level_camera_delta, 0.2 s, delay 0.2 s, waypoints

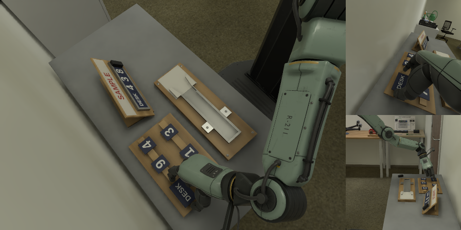R -25 609 29, -31 91 -26, -64 0 76, 46, tips 20 12 149, 19 101 150, 8 53 90, -13 49 80. Base. Camera 1457, -8 92 37, 100 9 0

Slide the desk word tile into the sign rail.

R500504501500498499499t500500500i500501500m501500500r500500500 B499500500
